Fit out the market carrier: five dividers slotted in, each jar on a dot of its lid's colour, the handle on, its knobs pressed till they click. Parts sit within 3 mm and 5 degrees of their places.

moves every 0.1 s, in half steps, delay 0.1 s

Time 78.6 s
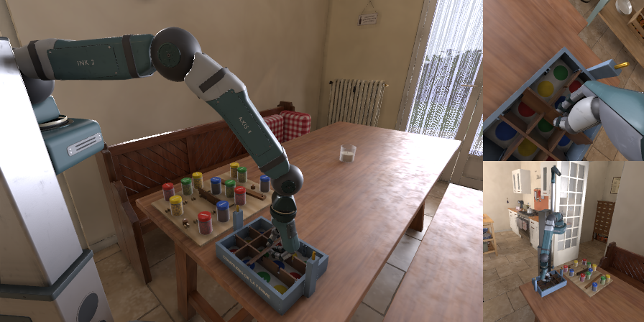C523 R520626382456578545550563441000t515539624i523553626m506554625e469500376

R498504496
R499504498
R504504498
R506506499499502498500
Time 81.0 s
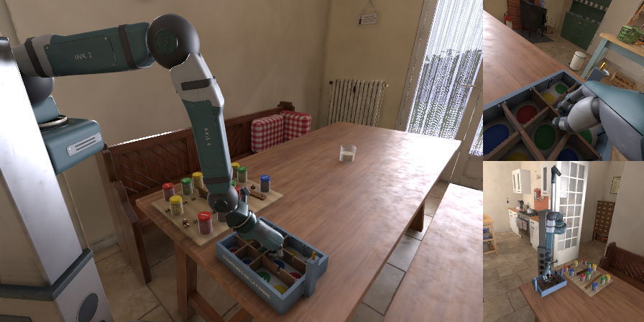C523 R519631382511593534586508450001t517537625i525555626m506551624e468495377

Rt497514495m500500501
hold
hold
R500500500500500500500
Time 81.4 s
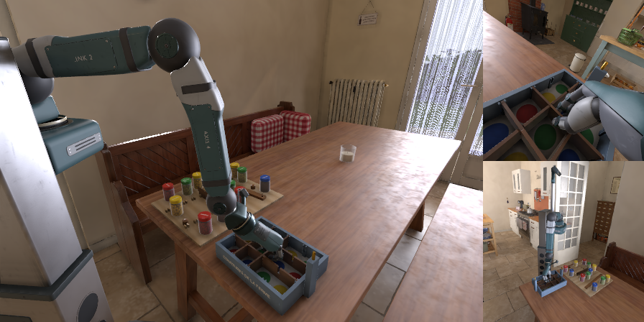C523 R519632382512593534586507450001t517537625i525555626m506551625e468496377

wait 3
Rt496514495i497491496
R500500500500500500500
hold
hold
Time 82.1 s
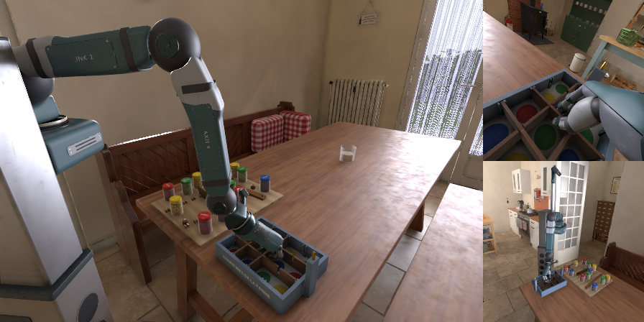C523 R519632382512593534586507450001t517537625i524555626m506552625e468496377

hold
Rt497511497i499493498
Rt499504499i500498499
Rt500499500i500501500m500501500
Rt500497500i500503500m500504500
Rt500495500i500505500m500506500
Rt499494499i500507499m500509500
Rt499496499
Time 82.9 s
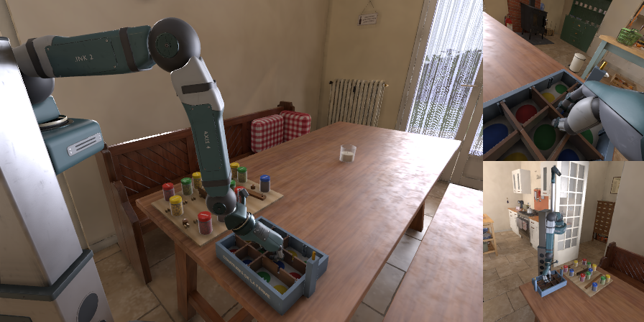C523 R519632382512593534586507450007t517534625i524558626m506555625e468496377

Rt499499499i500503500
R500498500m500502501
R499492503t499501500
R500482504500498500500i500499500
